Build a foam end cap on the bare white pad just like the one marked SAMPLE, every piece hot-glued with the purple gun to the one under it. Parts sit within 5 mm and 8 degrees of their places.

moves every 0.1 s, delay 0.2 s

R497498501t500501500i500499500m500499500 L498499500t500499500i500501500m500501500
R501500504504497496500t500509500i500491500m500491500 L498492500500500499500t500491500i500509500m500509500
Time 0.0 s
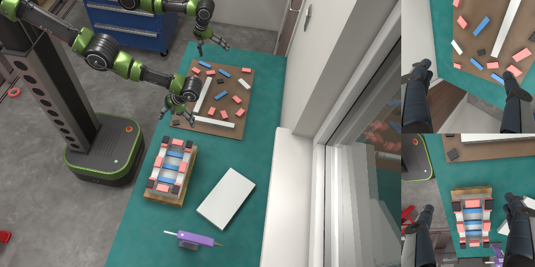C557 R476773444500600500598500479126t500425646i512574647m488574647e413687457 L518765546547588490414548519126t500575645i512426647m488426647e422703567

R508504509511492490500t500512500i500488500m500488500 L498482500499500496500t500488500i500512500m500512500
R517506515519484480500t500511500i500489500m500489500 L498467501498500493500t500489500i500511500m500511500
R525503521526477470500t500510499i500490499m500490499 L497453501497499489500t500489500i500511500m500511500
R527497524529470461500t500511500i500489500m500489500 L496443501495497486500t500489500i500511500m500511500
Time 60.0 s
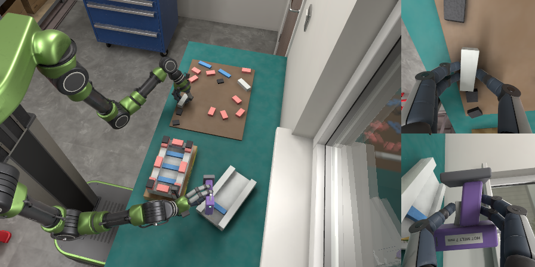C557 R509785364589500545500400500042t500469645i512530647m488526646e375787333 L479817508500600500589500455025t500521645i512479646m488480646e403785459

Lt500494499
Rt500509498i500494499m500494498 L499497499t500496499m500505499
Rt500507499i500496499m500495499 L499491499t500498500i500503500m500504499
Rt500506499i500497499m500496499 L501482498500501500500m500503500
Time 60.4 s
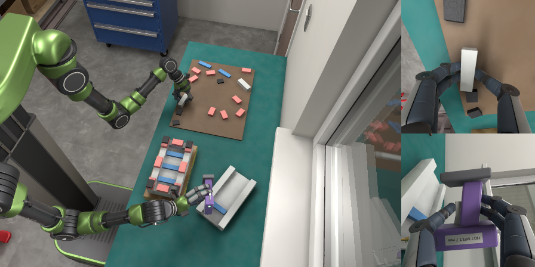C557 R509785365589500545500400500042t500469645i512530647m488526646e375788333 L479817508500600500589500455021t500518644i512481646m488481646e403785459

R499496499t500505499m500497499 L510468490500505500500t500499500i500501500m500502500
R499494499i500497499 L522458478500511500500t500497500i500502500
R499491499t500505500i500498500m500497500 L536462462500518500500
R499489499m500497500 L546473451500522500500m500503499
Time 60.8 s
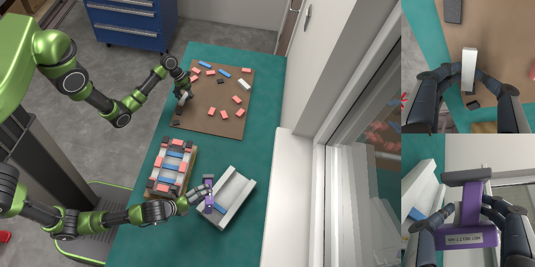C557 R509785365589500545500400500045t500467645i512531646m488527646e375788333 L481810507500600501588500452021t500519645i512481646m488482646e405784460

R499486499m500498500 L549484442500525500500i500503499
R498482499t500506499 L548489438500525500500t500498499i500502499m500502499
R495480496 L544492434499526499500t500499500i500501500
R492480492 L540494432499525499500m500501500
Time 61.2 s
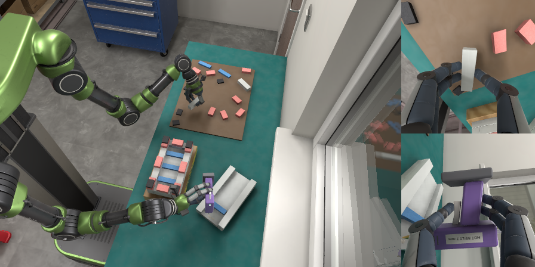C557 R509781364589500545500400499047t500466646i512532647m488528647e376787333 L497801490500600501572501431020t500519645i512481646m488482646e415781460

R488483487 L536495430499525499500
R485487484500499500500 L533495428500524499500
R483491483 L529496426500524500500t500499500
R482493483 L525496424499524500500
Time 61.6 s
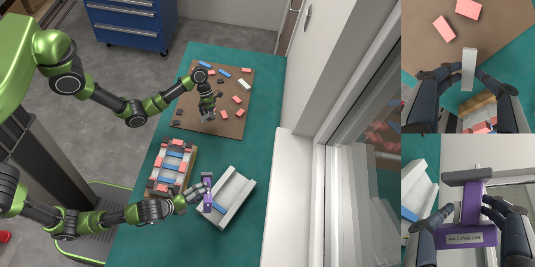C557 R506775362589500545500400500047t500466646i512532647m488528647e376787332 L511799466500600501547501412021t500519646i512481647m488482647e426777455

R483495482 L521497423499524500500i500501500m500501500
R482497482 L517497422499524499500
R482497481 L513498421500523499500
R482497481 L509498420500523499500
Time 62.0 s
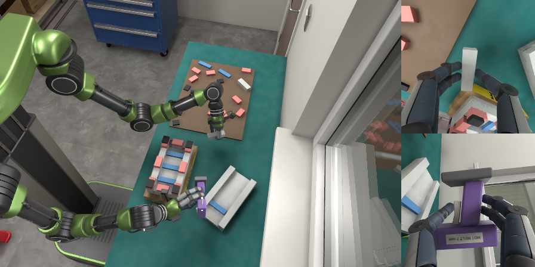C557 R500773356589500546501400500047t500466646i512532647m488528647e371788331 L521799439500600501520501402021t500519646i512481647m488481647e436772447

R482498482 L505499420499523500500
R482498482 L501499420499523500500
R482499482 L497499420499522500500t500499500
R482499482 L493500420500522499500
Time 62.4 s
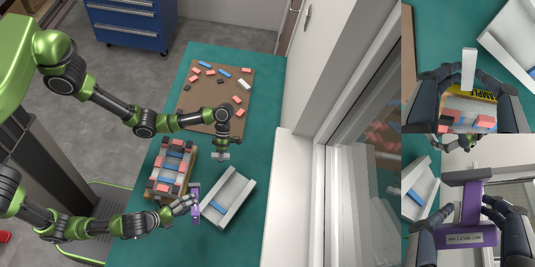C557 R494772349589500546500400500047t500466646i512532647m488528647e366789331 L524798411500600501491501400022t500519646i512481647m488481647e442768436

R482500482 L489501420499522499500t500499499i500500499
R482500483 L486501420499522499500
R483501482 L482503422499521500500
R483502483 L479505424500521500500i500501500
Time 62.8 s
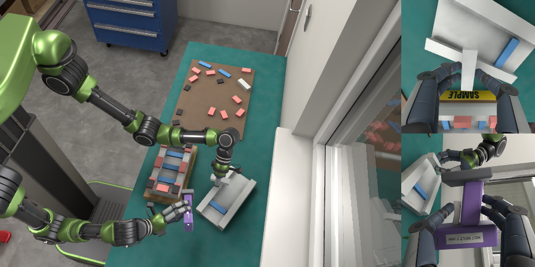C557 R488772342589500546500400500047t500466646i512532647m488528647e361789331 L522799382501600501464501407022t500520646i512481646m488481647e446762423

R485505485 L478511433500519500500t500497499i500503500m500502499
R487508488500501500500 L480517445499515500500m500503499
R491508492 L486518467499509500500
R495506497 L493514486
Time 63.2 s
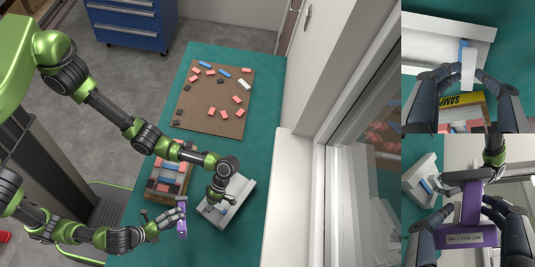C557 R483774336589500546500400499047t500466646i512532647m488528647e357789332 L515802356501600501442501418021t500519645i512481646m488481647e448756409

L498508498
hold
hold
hold
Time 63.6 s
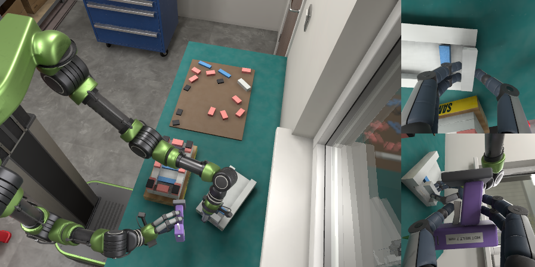C557 R481776335589500546500400499047t500466646i512532647m488528647e354789332 L513807350501600500438500422021t500519645i512481647m488482647e447754404

Lt500498500
Lm500502500
R499499502
R500500502 L499500502i500501500m500501500
Lt500499499
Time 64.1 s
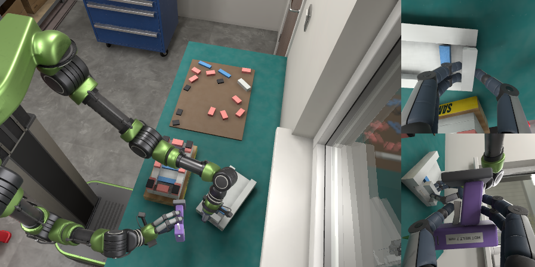C557 R481776335589500545500400499047t500466646i512532647m488528647e354789332 L513807350501600500438500422021t500519646i512481647m488482647e447754404

hold
R499498501 Lt500499500
Li500500499
hold
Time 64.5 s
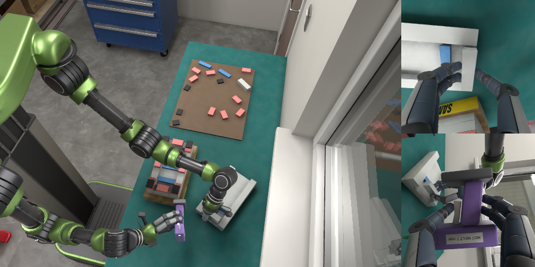C557 R481777335589500545501400499047t500466646i512532647m488528647e354789332 L513807350501600500438500422021t500519645i512481647m488482647e447754405

R499499501 L499500501500501500500
L499502501m500500499
L499508501i500501500
L499515501500501499500
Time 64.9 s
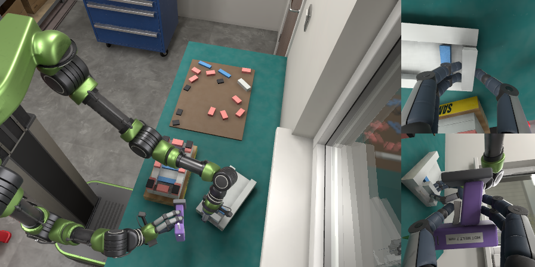C557 R481776335589500545500400499047t500466646i512532647m488528647e354789332 L513807350501600500438500422022t500520646i512481646m488482647e447754405

L499518501m500502500
L498516500t500498499i500502500
L499510500500500500500
hold
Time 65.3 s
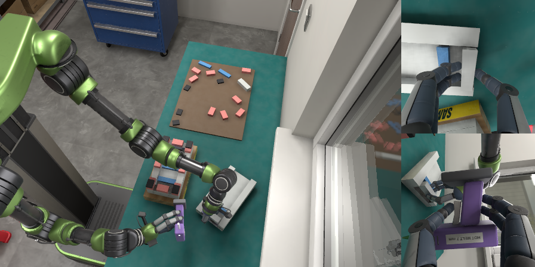C557 R481776335589500545500400499047t500466646i512532647m488528647e354789332 L513811350501600500437501422022t500520646i512481646m488481646e447754405

hold
hold
R499494501 Lt500499500i500501500
R501489502 Lm500501500
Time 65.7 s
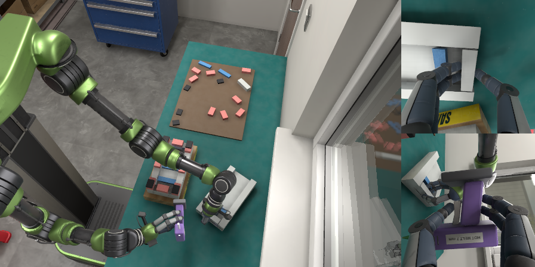C557 R481776335589500545500400499047t500466646i512532647m488528647e354789332 L513814350501600500437501423021t500519645i512481647m488481647e448754404

R505484504 Lt500501500i500499500m500499500
R511483507 L499498501t500502500i500498500m500497500
R517485509 L499492501t500504500i500496500m500496500
R520488511 L500484503t500505500i500495500m500495500
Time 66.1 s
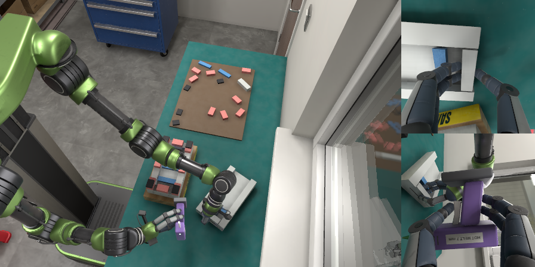C557 R483773336589500545500400499047t500466646i512532647m488528647e355789332 L513814350501600500437501423023t500520646i512480647m488481647e448754404

R522492512 L506474513500497500500t500508500i500492500m500491500
R522494513 L514469526500494500500t500507500m500493500
R523495512499501499500 L524474545500491500500
R522496513 L530483560500488500500
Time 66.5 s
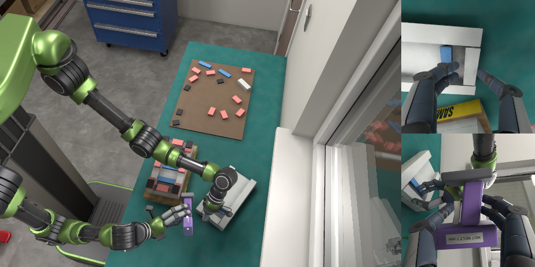C557 R490770339589500545501400499047t500466646i512532647m488528647e363789330 L515809353501600500438501421036t500527646i512474647m488474647e448754405

R523497513 L533492571500486500500
R523497513 L531495575500485500500
R523498512500501500500 L528496576500485500500
R522498512 L524497576500486500500
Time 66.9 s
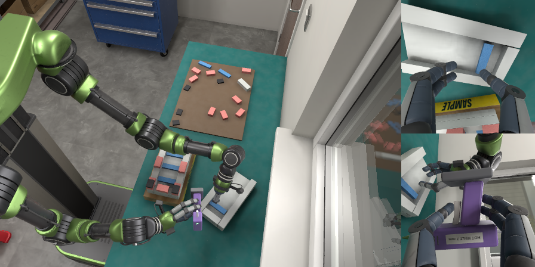C557 R499768344589500545500400500047t500466646i512532647m488528647e370788329 L525803373501600500450500413042t500530646i512471647m488471647e451755414

R522498512 L521497577500486500500
R522498512500501500500 L518498578500486500500
R523499511 L514498579500485500500
R522500512500501500500 L510498580501485500500
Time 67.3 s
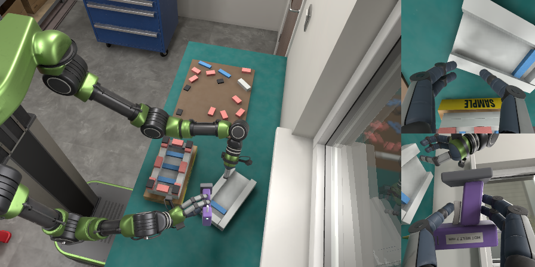C557 R507768348590500544500400500047t500466646i512532647m488528647e377787330 L534802400500600500467500406042t500530646i512471647m488471647e454755427

R523500511 L506498580501485500500
R522501512500501500500 L503498580501485500500
R522501511 L499499580500485500500
R522502511500502500500 L496499580500485500500
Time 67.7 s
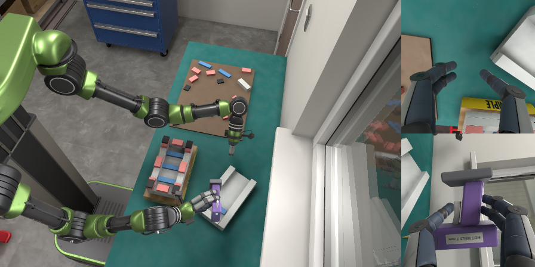C557 R515769352590500543500400500047t500466646i512532647m488528647e385785330 L538802425500600500482500402042t500530646i512471647m488471647e455755441

R520506510 L492499580500485500500
R517510509 L489499579501486500500
R510513505 L485499578501486500500
R504513502 L481500577501485500500
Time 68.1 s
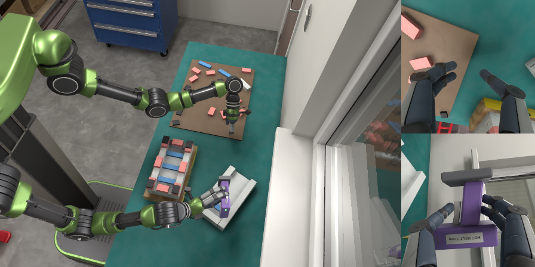C557 R524771356591500542500400500047t500466646i512532647m488528647e391783332 L537802457500600499503499400042t500530646i512471647m488471647e453755454

R500510500 L477500576500485500500
R499506499 L474500576500485500500
L471500575500485500500
L468500573501485500500
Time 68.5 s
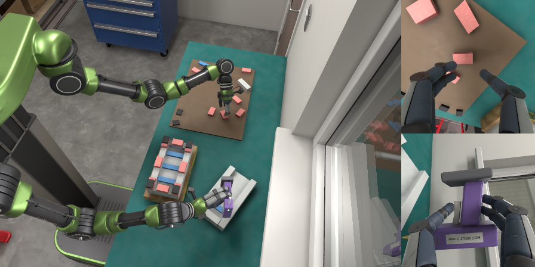C557 R526775357591500542500400500047t500466646i512532647m488528647e392783332 L531802485500600499521499402042t500530646i512471647m488471647e449756466

L464501571501485500500
L461501570501485500500
L457502568500485500500
L454503566500486500500
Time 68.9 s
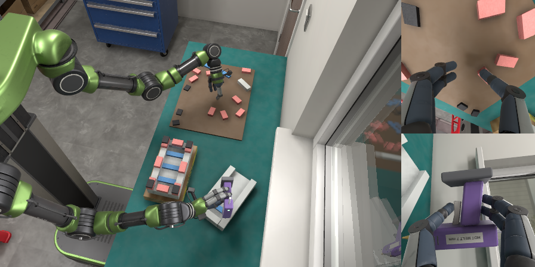C557 R526775357591500541500400500047t500466646i512532647m488528647e392783332 L522803508500600499536499407042t500530646i512471647m488471647e443756478

L451505564500486500500
L450507560501486500500
L455515551501487500500
L462522540501489500500
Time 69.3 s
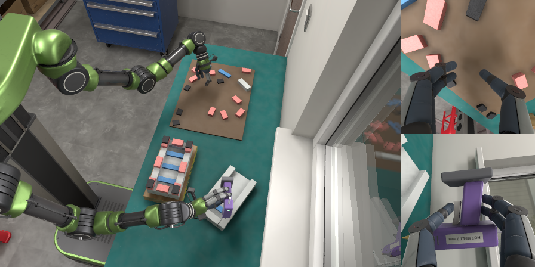C557 R526775357591500541500400500047t500466646i512532647m488528647e392783332 L504805535500600499554499416042t500530646i512471647m488471647e434756488

L476522523
L488515510
L496507502
hold
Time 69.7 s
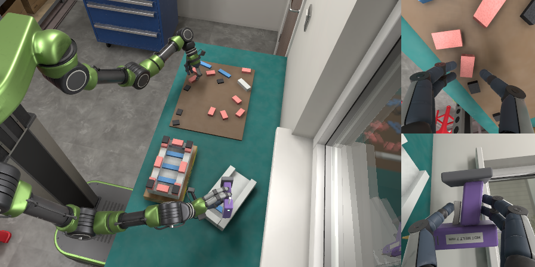C557 R526775357591500541500400500047t500466646i512532647m488528647e392783332 L492812548501600499564499423042t500530646i512471647m488471647e427757494

L499500499
R498499500
hold
hold
hold
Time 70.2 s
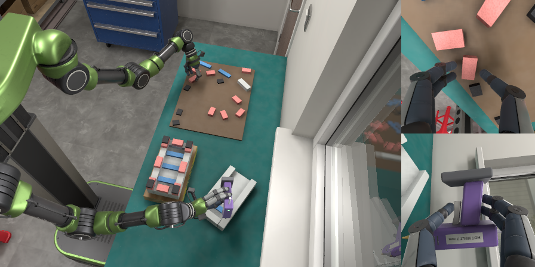C557 R526775357591500541500400500047t500466646i512532647m488528647e392783332 L492814549500600500564500423042t500530646i512471647m488471647e426757495

R498499498 L499498498
L499498497
R498498498
hold
R499498499
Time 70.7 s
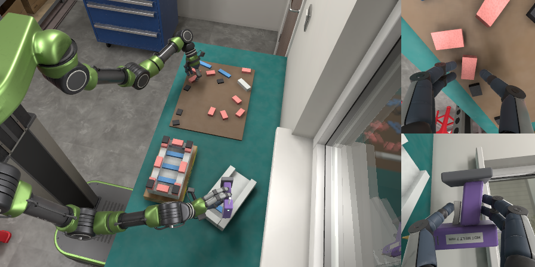C557 R526776357591500541500400500047t500466646i512532647m488528647e392783332 L492813548500600500564500423042t500530646i512471647m488471647e426757494

hold
hold
R499504499499501499500t500509498i500495499m500496499 L499504500t500495500i500505500m500506500
R500509499t500513497i500492499m500493499 L499510500500499500500
R500511499t500513497m500492498 L499512500t500494500i500505500m500506500
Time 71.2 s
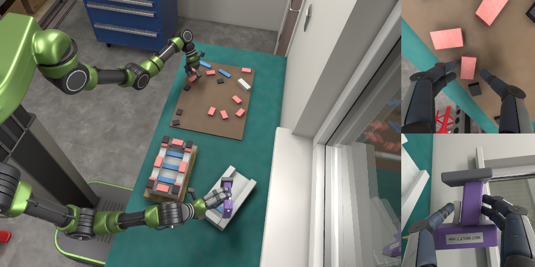C557 R526775357591500541500400500047t500466646i512532647m488528647e392783332 L492813548500600500564500423042t500530646i512471647m488471647e426757494

R499509499500500500500 L498509500t500494500i500505500m500506500
R497505497i500493499 Lt500499500i500501500m500502500
R495502494 L498501499t500495499i500504499m500504499
R494499493 Lt500492497i500507498m500507498
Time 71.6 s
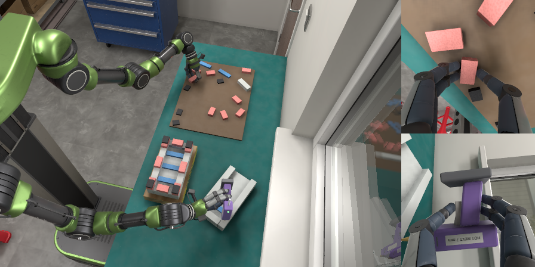C557 R526779357591500541499400500042t500469645i512530647m488526646e391783332 L492818548500600500564500424028t500523646i512477647m488478647e426757494

R494499493 Lt500491497m500507498
R495499495 Lm500507498
R497499497
Lt500495499
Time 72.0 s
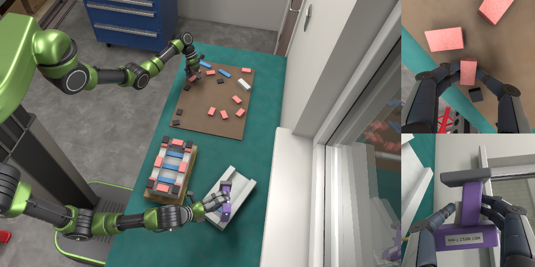C557 R525780355591500541500400500042t500469645i512530647m488526646e390783332 L492818548500600500564500424023t500520645i512480646m488480646e426757494

Lm500505499
Lt500496499
Rt500509498m500494499 L499497499t500497499i500503499m500503499
Rt500507499i500495499m500496499 L499491499t500498500i500502500
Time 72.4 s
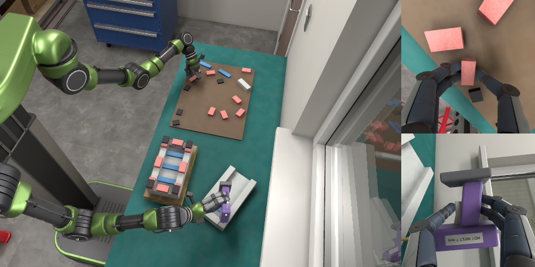C557 R524780355591500541500400500042t500469645i512530647m488526646e389784331 L492818548500600500564500424021t500519644i512481646m488482646e426757494

Rt500506499i500496499m500497499 L500483497m500502499
R499495499t500505499i500497499 L505472484500498500500
R499492499i500497499m500498499 L512466468500495500500m500502500
R499486499i500497500m500498500 L519470449500493500500
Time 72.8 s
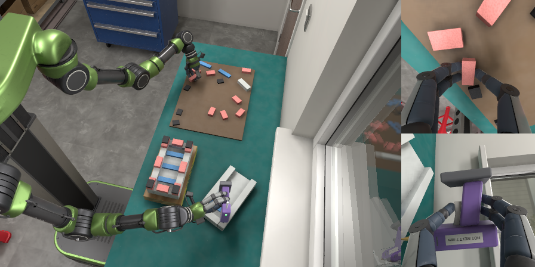C557 R524780355591500541500400500044t500468645i512531647m488527646e389784331 L492815548500600500565500424020t500519645i512481646m488482646e426757494

R498482500t500505499i500497500 L524480437500491500500
R498476505i500497500 L526489429500490501500
R497474512 L527493427500490500500
R496477522 L527494427499490500500
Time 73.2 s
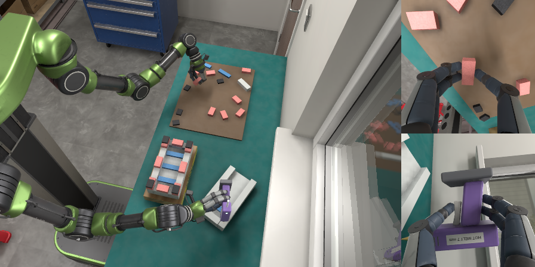C557 R524775355591500541500400500047t500467645i512532647m488528647e390783331 L499805530500600500571500430020t500519645i512481646m488482646e426765485

R495483529i500497499 L527495428499491500500
R495489533 L528496428499491500500
R495493534 L528497428500491500500
R494496535 L527498427500491499500
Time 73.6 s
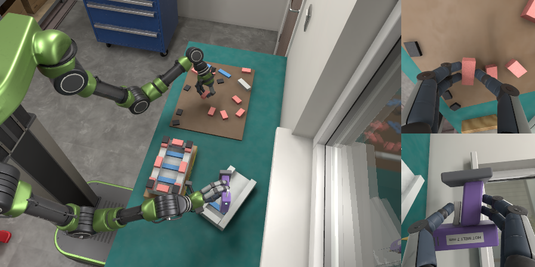C557 R523768363591500541500400500047t500466645i512532647m488528647e392783333 L509804505499600500579501439020t500519645i512481646m488482646e427772471

R494497535 L527497427500491499500
R494497535 L527498427500491499500
R494498535 L528497427500491499500
R494500535 L528498427500490499500
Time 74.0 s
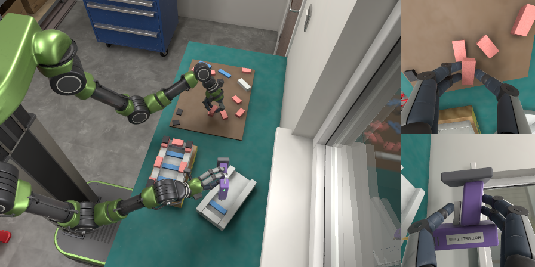C557 R522767375591500541500400500047t500466645i512532647m488528647e392782337 L520803479500600500585500448020t500519645i512481646m488482646e428775459

R494502535 L527498428500490500500
R495504532t500505500 L525498432500490500500
R495506528 L523498438500491499500
R496508519 L517499453499493499500
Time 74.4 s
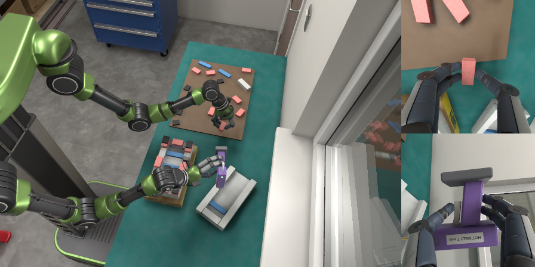C557 R520767388591500541500400500047t500466645i512532647m488528647e392782341 L530803454499600500591501459020t500519645i512481646m488482646e432774449

R497508509m500498500 L511498468499496499500
R498505503 L505498483
L501499493500499499500
hold
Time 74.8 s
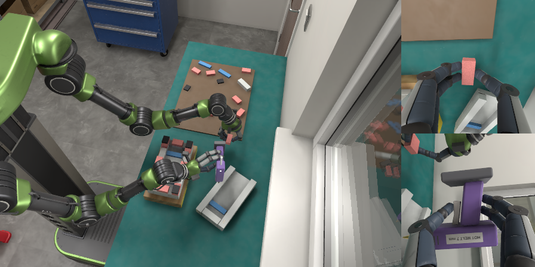C557 R520771394591500541500400500048t500465646i512532647m488528647e392782344 L536803438500600500594500466020t500519645i512481646m488482646e437772441

L499499499
hold
B500499499
B499494491
B498485476
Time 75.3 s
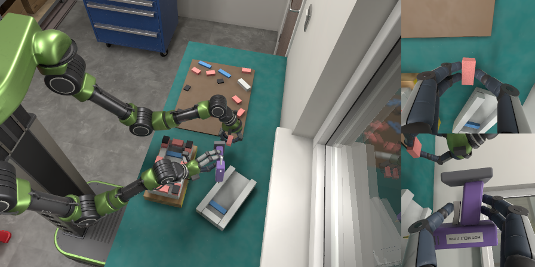C557 R520771394591500541500400500048t500466646i512532647m488528647e392782344 L537803437500600500594499466020t500519645i512481646m488482646e437772441

B496474459
B494466445
B493460436
R497498498 L497497499501500500500 B493458433
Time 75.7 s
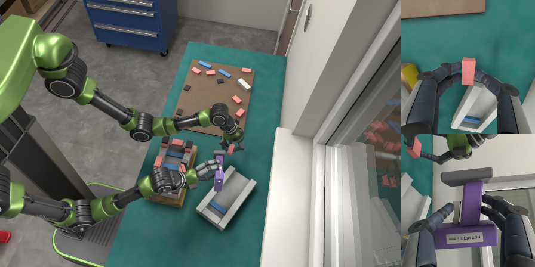C557 R518771379594500535500400501048t500466646i512532647m488528647e386782336 L538803420500600499592499460020t500519645i512481646m488482646e438772429

B493459435
B494464442
B495472454
L500500502 B497482469
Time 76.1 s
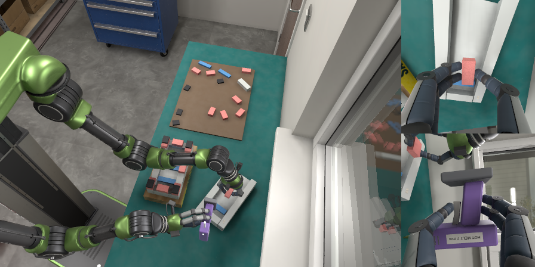C557 R504771329599500516500400500048t500466646i512532647m488528647e368782314 L532803367500600500582500443020t500519645i512481646m488482646e436772396

B499492486
hold
hold
hold
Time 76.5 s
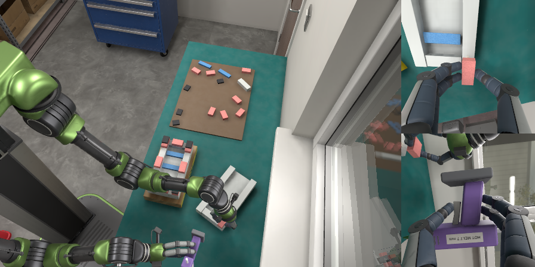C557 R494771306600499507499400500048t500466646i512532647m488528647e357782304 L525802341501600501577500436020t500519645i512481646m488482646e433772379

hold
hold
hold
hold
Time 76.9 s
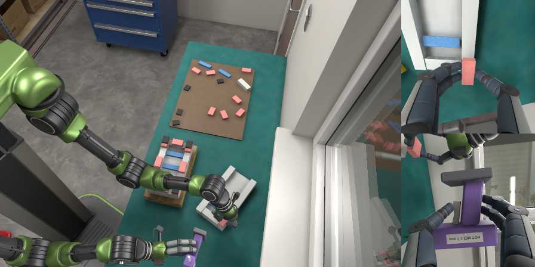C557 R495771308600500507500400501048t500466646i512532647m488528647e357782305 L526803342500600500577500436020t500519645i512481646m488482646e433772380

hold
hold
hold
hold
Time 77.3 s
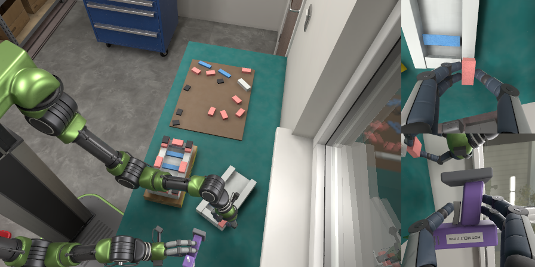C557 R495771307600500506500400501048t500466646i512532647m488528647e357782305 L526803342500600500577500436020t500519645i512481646m488482646e433772380

L500507504
L502516507
L501518507
L500513504
L499508501
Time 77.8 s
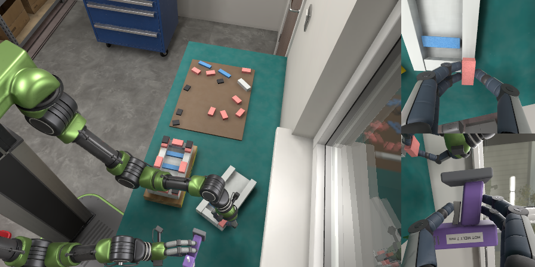C557 R495771307600500507500400500048t500466646i512532647m488528647e357782305 L526805343500600500577500436020t500519645i512481646m488482646e433772380

L499505500
hold
hold
hold
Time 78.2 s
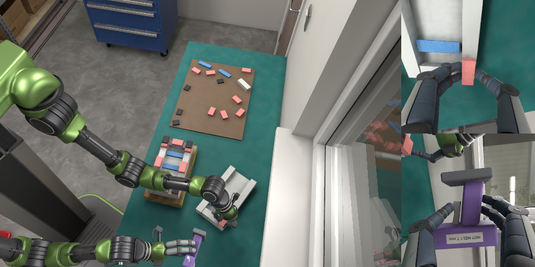C557 R495771307600500507500400501048t500466646i512532647m488528647e357782305 L527810344500600500577500436020t500519645i512481646m488482646e432773381

hold
L498499500
R499496501 Lt500499500i500501500m500501500
R499491503 Lt500499500i500500501m500500501
R501487510 Lt500502500i500498500m500498500
R504487519500499501500 Lt500503500i500497500m500497500
R506489527500499502500 L499495500t500504500i500496500m500496500
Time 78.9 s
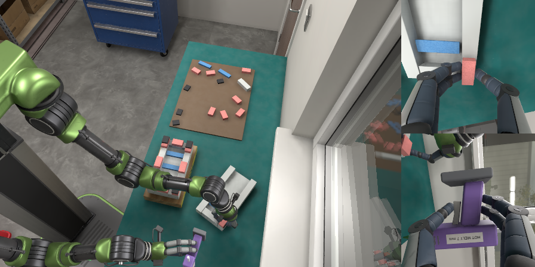C557 R495770308600500506500400500048t500466646i512532647m488528647e358782305 L527810344500600500577500436021t500519645i512481646m488482647e432773381

R507493530500498502500 L499488500t500508500i500492500m500491500
R507494531500498502500 L499478508500498499500t500508500i500493500m500491500
R507496531499499502500 L499471521500495500500
R506496532500499502500 L500472541500491500500i500497500
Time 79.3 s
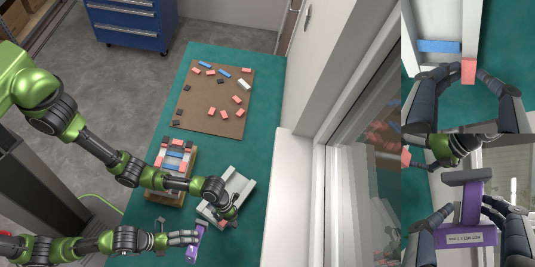C557 R497767316600502508501400500048t500466646i512532647m488528647e361780307 L527809344500600500577500436030t500524645i512477647m488478647e433773381

R506497532500499502500 L501479560500487500500
R507498532500499502500 L501489573500485500500
R507497532499499502500 L501494579500483500500
R507498531499499503500 L501497580500483500500
